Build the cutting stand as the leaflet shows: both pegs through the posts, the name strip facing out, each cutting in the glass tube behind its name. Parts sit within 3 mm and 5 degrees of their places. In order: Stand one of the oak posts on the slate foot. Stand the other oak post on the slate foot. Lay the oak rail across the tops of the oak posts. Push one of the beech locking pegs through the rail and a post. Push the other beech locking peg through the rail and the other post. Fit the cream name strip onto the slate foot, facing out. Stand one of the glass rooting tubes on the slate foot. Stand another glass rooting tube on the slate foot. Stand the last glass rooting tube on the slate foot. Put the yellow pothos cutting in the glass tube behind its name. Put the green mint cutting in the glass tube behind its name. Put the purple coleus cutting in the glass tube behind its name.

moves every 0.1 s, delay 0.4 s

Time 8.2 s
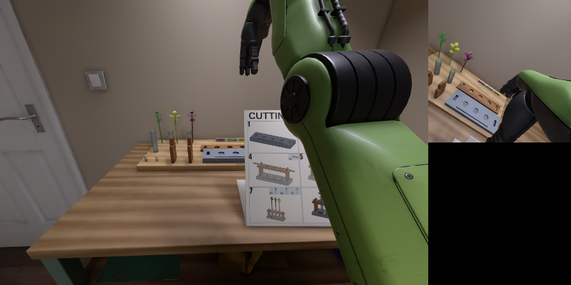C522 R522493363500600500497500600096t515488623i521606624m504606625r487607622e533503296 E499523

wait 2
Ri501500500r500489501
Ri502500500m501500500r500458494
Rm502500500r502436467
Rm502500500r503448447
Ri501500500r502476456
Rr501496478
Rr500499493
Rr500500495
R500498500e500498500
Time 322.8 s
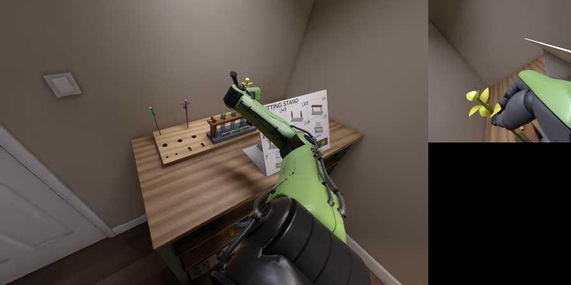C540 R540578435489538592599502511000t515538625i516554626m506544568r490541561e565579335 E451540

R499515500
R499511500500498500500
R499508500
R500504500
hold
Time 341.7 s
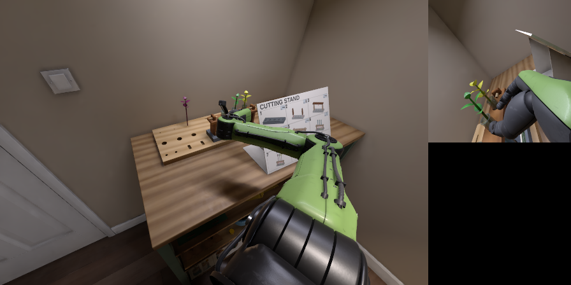C540 R522585411477535591597498526014t515527625i515567626m507544574r490540566e573578331 E451540

R447492533504479501500
R452498539505481500500
R459512543504484500500
R467524542502488500500
R476532533499493501500
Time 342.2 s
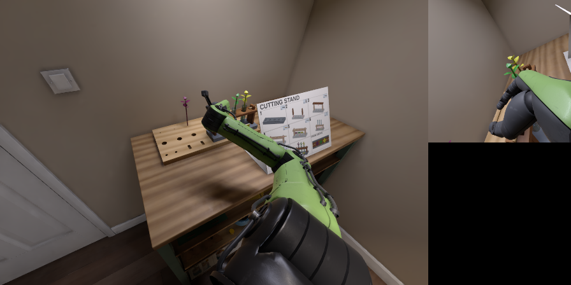C540 R492578415445537575581502559014t515526625i515567626m507544574r490540566e552596333 E451540

R484533522497496501500
R491527513497498501500
R495519507497499501500
R498510503
hold
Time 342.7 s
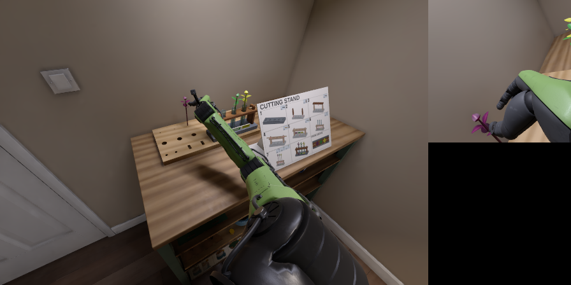C540 R473588434429535561566501576014t515526625i515567626m507544574r490540566e532602334 E451540

hold
hold
hold
hold
R501500500
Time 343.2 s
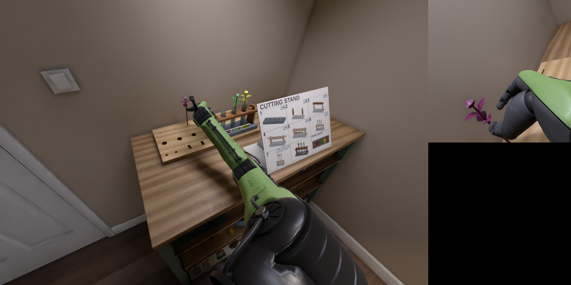C540 R470594437428536559565503576014t515526625i515567626m507544574r490540566e529603334 E451540

hold
R501500500500500500500
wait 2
R497502503499500500500
R494504506
R492506507498499500500
R491507507
R491506507499499500500
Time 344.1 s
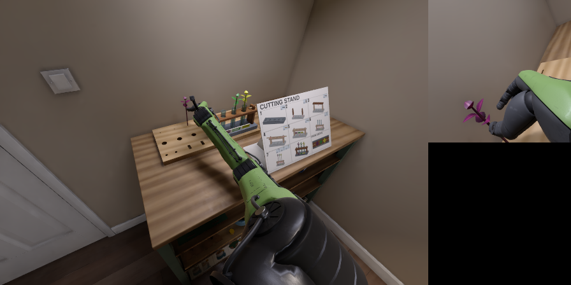C540 R470595438428537559565504576014t515526625i515567626m507544574r490540566e529603334 E451540

R491506507499499501500
R491504506499499501500
R492503505500499500500
R495501503
hold
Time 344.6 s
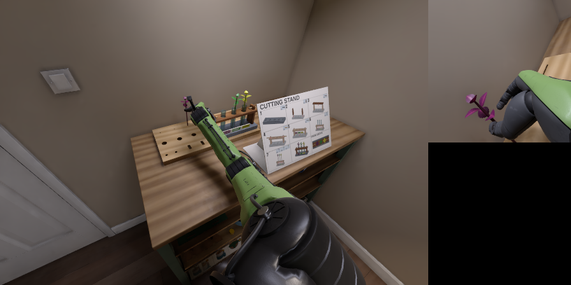C540 R466598442427538557563506577014t515526625i515567626m507544574r490540566e522602335 E451540

hold
Rt500505500i500494500
Rt500506500
R500500500500500500500i500493500
Rt500505500i501493500
Rt500505500i501493500
